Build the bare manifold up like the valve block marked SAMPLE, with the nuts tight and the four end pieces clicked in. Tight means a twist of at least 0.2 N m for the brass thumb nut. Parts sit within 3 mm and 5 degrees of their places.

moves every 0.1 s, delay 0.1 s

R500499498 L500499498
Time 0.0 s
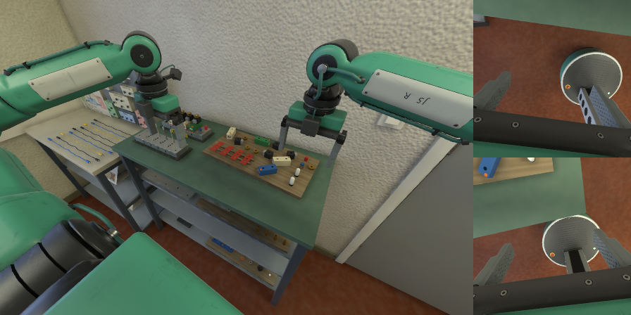C540 R541575343499600500584501446110e608535279 L449573359500600500584500446110e367542322 E533540

B501502501
B503506502
B505513504
B508520506
B511526509
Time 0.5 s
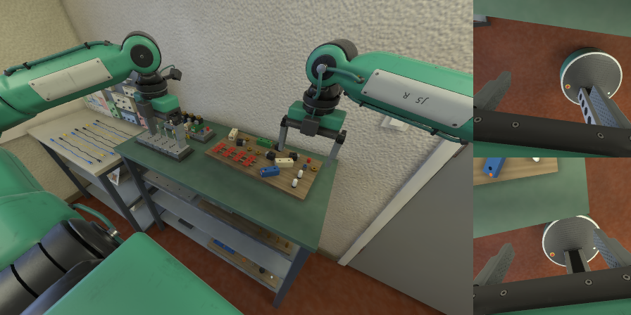C540 R541575343499600500584501446110e608535278 L448573359500600500584500446110e367543322 E533540

B513532511
B515538513
B517543514
R500499499 B519548516
B521553518
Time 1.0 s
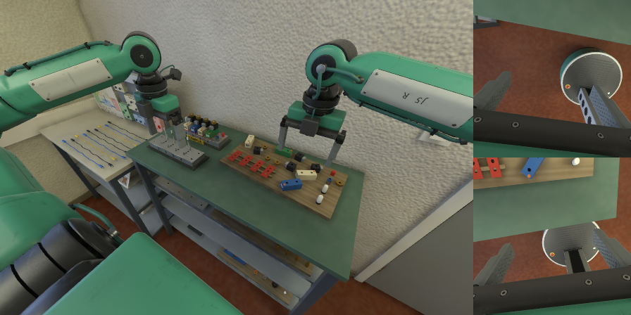C540 R541575343499600500584501446110e610535276 L449573359500600500584500446110e369543320 E533540

B523557519
B524560520
B525563521
B526565522
B527567523
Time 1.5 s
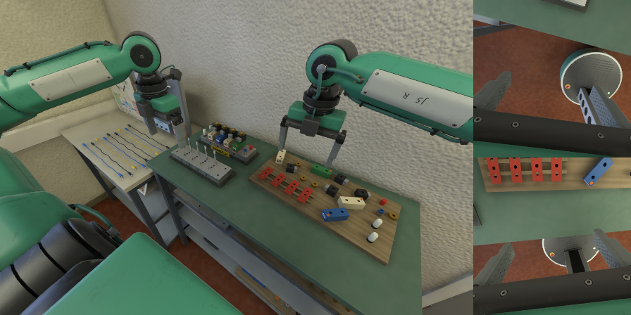C540 R541575343499600500584501446110e610535275 L449573359500600500584500445110e370543319 E533540

B527568523
B527568523
B526567523
B526566523
B526565522
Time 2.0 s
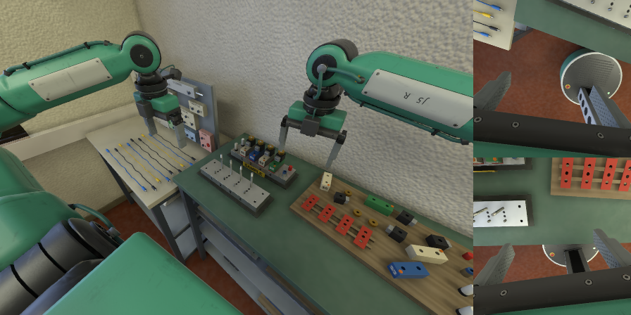C540 R541575343499600500584501446110e611535274 L449573358500600500584500445110e370543319 E533540

B525562521
B523559520
B522556519
B521552517
B519547515
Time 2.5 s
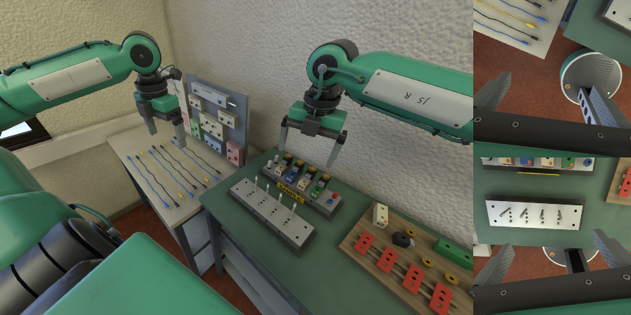C540 R541575343499600500584501446110e608535278 L449573358500600500584500445110e367542321 E533540

B517542514
B515536513
B512530511
B510524508
B507518506
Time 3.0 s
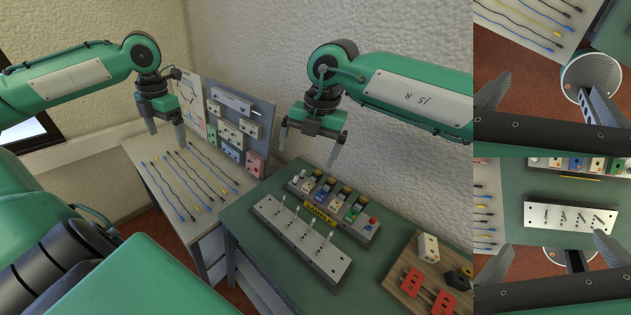C540 R542575343499600500584500446110e610535276 L449573358500600500584500445110e368542320 E533540

B505512504
hold
hold
hold
hold
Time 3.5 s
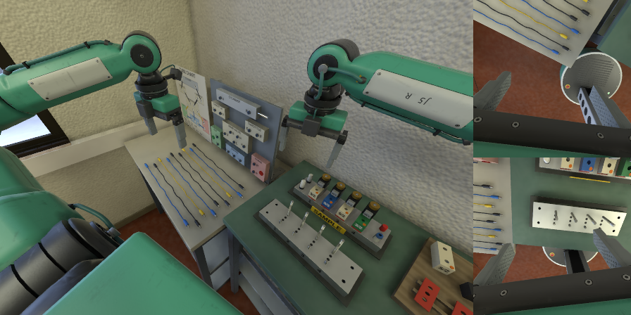C540 R542575343499600500584501446110e609535278 L449573358500600500584500445110e367542321 E533540

hold
hold
hold
hold
E499500
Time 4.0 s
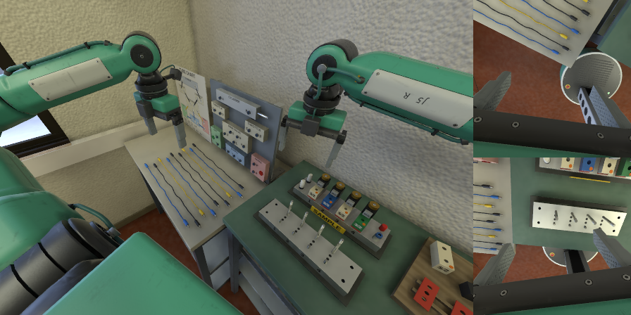C540 R541575343499600500584501446110e608535279 L449573358500600500584500446110e367542321 E533540

E485503
E458507
E424513
E393518
E373521
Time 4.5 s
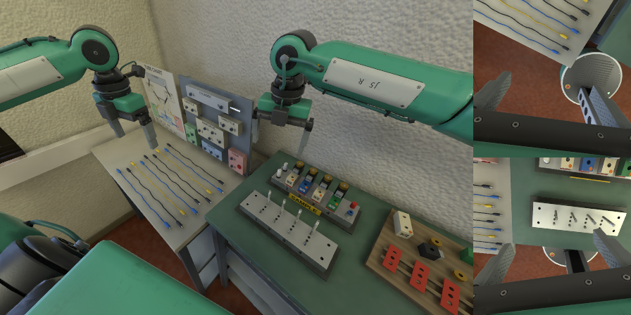C542 R518575350499600500593501464110e596534300 L424573346500600500593500463110e351542294 E521542

E366523
E375521
E399517
E434511
L501499499
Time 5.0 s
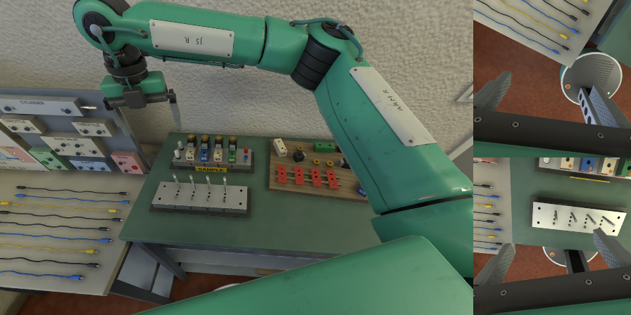C548 R442572339499600500596501528110e534532346 L369570280500600500596500527110e342540194 E484548

hold
hold
hold
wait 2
R509497502
R519497505500500500460
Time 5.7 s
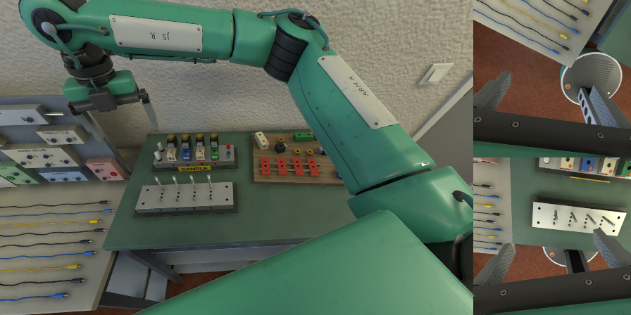C549 R434572334499600500594501535110e525532349 L366570270500600500594500534110e346539182 E480549

R533504509500501500460
R545513512500503500460
R553520516500506500468
R557525517500508500500
R558528517500509500500
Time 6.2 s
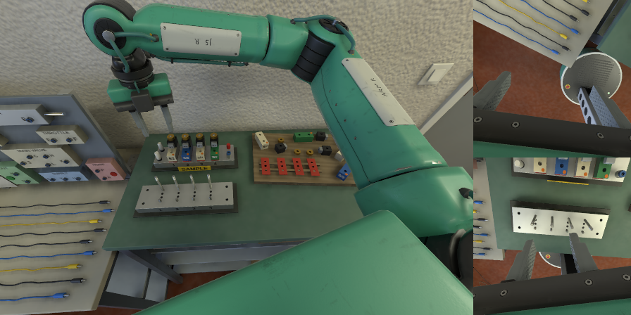C549 R452577340499600500595501531044e544536354 L366570270500600500594500534110e346539182 E480549

R558528517500510500500e559516502
R558528516500510499500e557516498
R558527516500509499500e557517494
R558528517500509499500e555518490
R558528517500509500500e557516485
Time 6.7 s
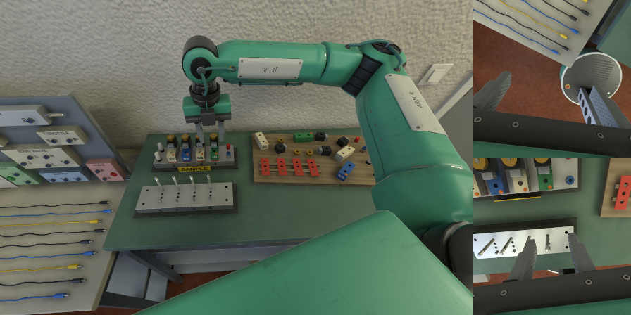C549 R483593349499600500599501514044e576546354 L365571270500600500594500534110e345540182 E480549

R557529517500510500500
R556529517500509499500
R553529515500506499500
R548528513500504500500
R536524510
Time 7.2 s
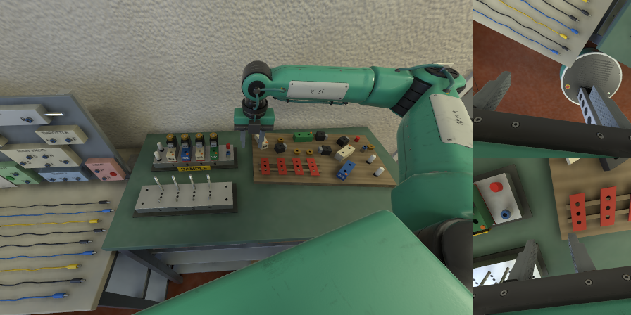C549 R513609359500600500600500498044e605554344 L365570270500600500594500534110e345540182 E480549

R523519506
R511511503
hold
hold
hold
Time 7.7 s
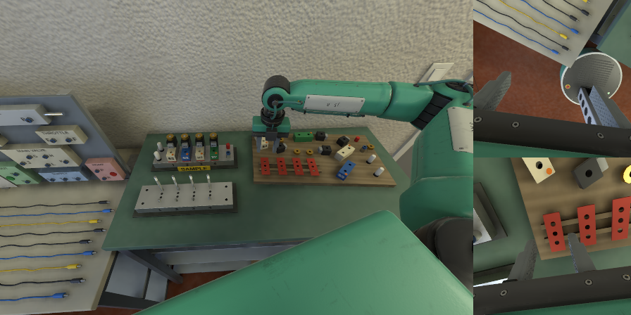C549 R524617363500600500600500496044e614558338 L365570270500600500594500534110e345539182 E480549

hold
hold
hold
R501498498
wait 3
R502509497500499500500e498499501
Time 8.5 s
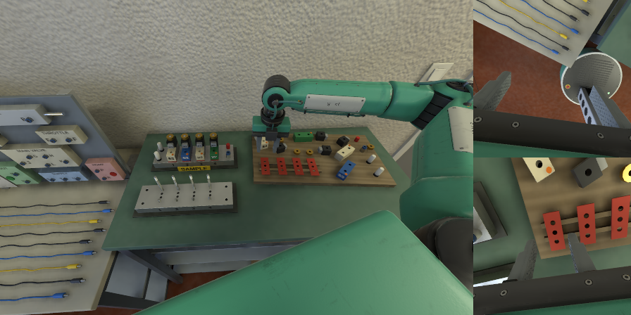C549 R524617362500600500600500496044e614558338 L365570270500600500594500534110e345539182 E480549

R503519495500498500500e499503500
R502527496
R501532498500499500500
R501529499
R501521499
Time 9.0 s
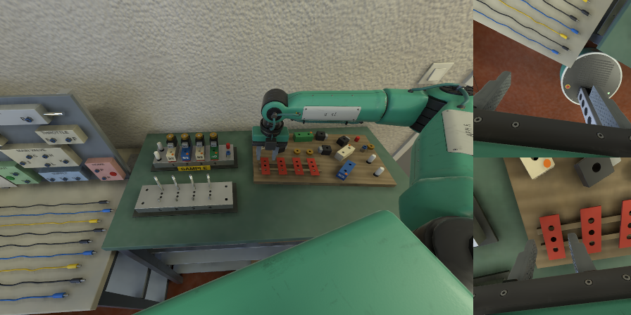C549 R524628361500600500600500498044e614561338 L365570270500600500594500534110e345539182 E480549

R501510499
R500503499
hold
hold
R501501499500500500460
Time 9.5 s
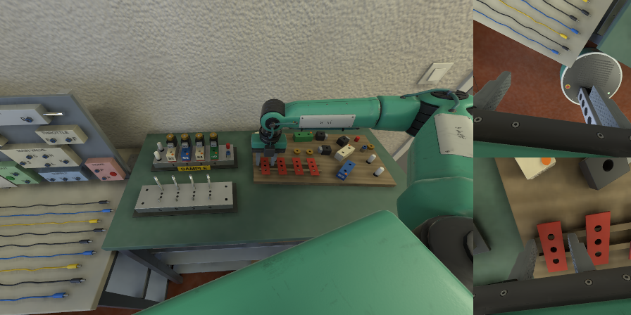C549 R524634361500600500600500498044e613563338 L365570270500600500594500534110e345539182 E480549

R501501499500500500460
R501501499500500500462
hold
hold
hold
R501491499
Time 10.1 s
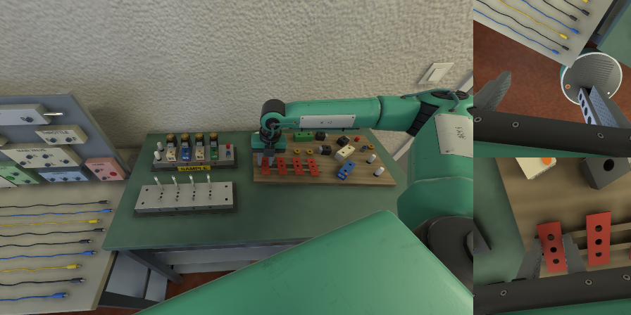C549 R524634361500600500600500498029e614563338 L365570270500600500594500534110e345539182 E480549

R500480498
R495467497
R488458495
R475456490
R463460485e467481521 Le500498501
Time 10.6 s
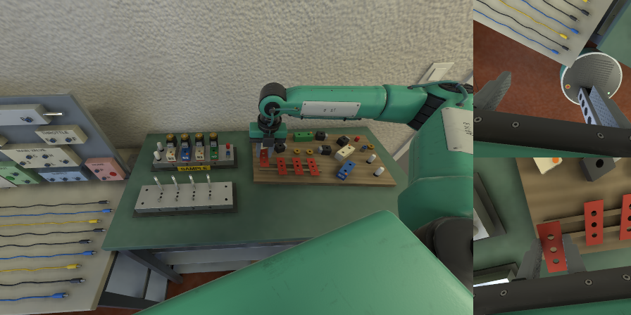C549 R520619360500600500600500498029e612559339 L365570270500600500594500534110e345539182 E480549

R454469482500499499500
R448478480500498500500
R446486479500498500500
R445491479500498501500
R444494478500498501500e442495516
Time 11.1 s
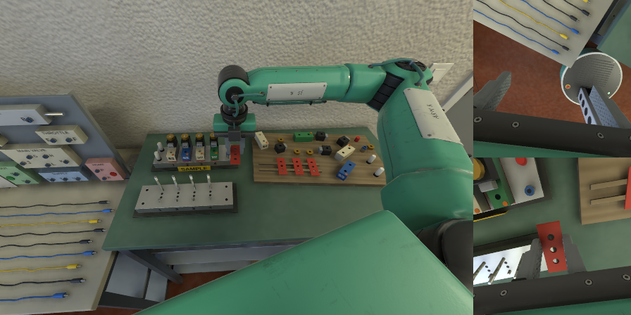C549 R494606349501600500600499501029e589552351 L365570270500600500594500534110e345540182 E480549

R444495477500498501500e439495512
R444496478500498500500e438494508
R444496478500498501500e440497504
R445496478501498501500
R446497478
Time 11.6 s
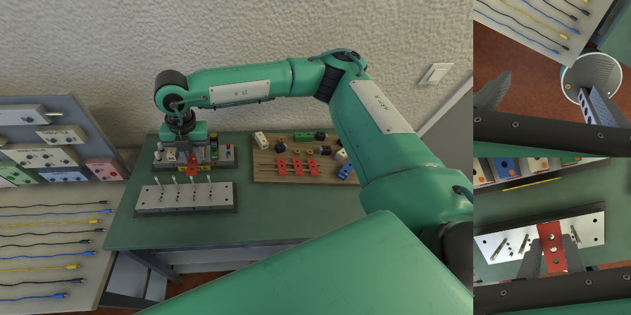C549 R466604339501600500600499504029e557549357 L365570270500600500594500534110e345540182 E480549

R449499480500499501500
R455501483
R468504487
R480506492
R491504496
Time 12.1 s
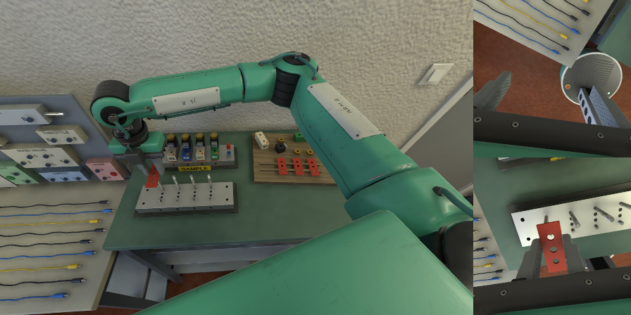C549 R439605328501600500600499506029e530550353 L366570270500600500594500534110e346539182 E480549

hold
hold
hold
hold
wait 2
R503499500
